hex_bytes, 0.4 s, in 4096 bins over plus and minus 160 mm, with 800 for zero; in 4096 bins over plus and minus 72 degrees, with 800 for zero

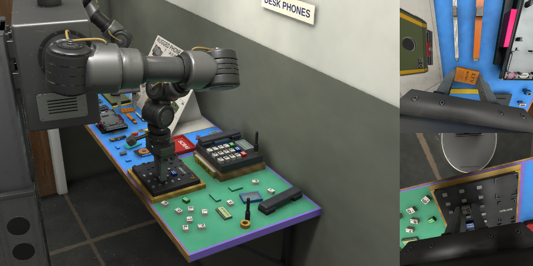R -124 836 1358, 0 100 0, -48 0 88, 24. L -304 866 1931, 0 100 0, -96 0 -28, 49. Base. Camera 881, 0 45 89, 100 0 0

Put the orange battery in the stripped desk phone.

7A371170E8008058C0C808457F171F8008007F9A4E800800800
